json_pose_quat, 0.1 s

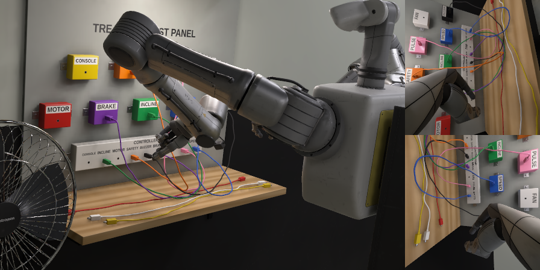R 608 -322 189, 34 -61 -71, 88 48 0, 9, tips 16 33 134, 17 69 136, 7 47 80, -11 43 71. L 587 176 174, 44 55 -71, -78 62 -1, 9, tips 16 -32 134, 17 -69 135, 7 -47 80, -11 -43 72. Base. Camera -646 1217 588, 70 -69 -21, -68 -72 10
{"right": {"position": [0.608, -0.322, 0.189], "rotation": [0.326, 0.475, 0.795, -0.192], "gripper": 0.009, "thumb": [0.016, 0.033, 0.134], "index": [0.017, 0.069, 0.136], "middle": [0.007, 0.047, 0.080], "ring": [-0.011, 0.043, 0.071]}, "left": {"position": [0.587, 0.176, 0.174], "rotation": [0.343, -0.404, 0.833, 0.162], "gripper": 0.009, "thumb": [0.016, -0.032, 0.134], "index": [0.017, -0.069, 0.135], "middle": [0.007, -0.047, 0.080], "ring": [-0.011, -0.043, 0.072]}, "base": [0.000, 0.000, 0.000]}

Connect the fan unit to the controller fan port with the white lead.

{"right": {"position": [0.604, -0.321, 0.168], "rotation": [0.304, 0.558, 0.738, -0.228], "index": [0.017, 0.068, 0.135], "ring": [-0.011, 0.044, 0.070]}, "left": {"position": [0.583, 0.219, 0.163], "rotation": [0.328, -0.478, 0.791, 0.197], "thumb": [0.015, -0.031, 0.134], "middle": [0.007, -0.047, 0.079]}}
